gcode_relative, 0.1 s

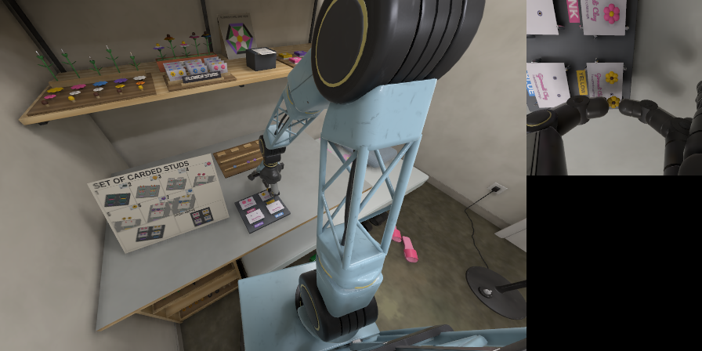R 543 43 832, 6 1 -100, 97 22 7, 11, tips 0 -19 158, 30 113 166, 0 16 160, -30 113 167. Base. Camera 18 186 1496, 67 -15 -72, -22 -98 0

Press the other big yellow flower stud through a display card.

G91 G1 X0.0 Y0.0 Z0.0 A0.0 B0.0 C0.0 S0.0
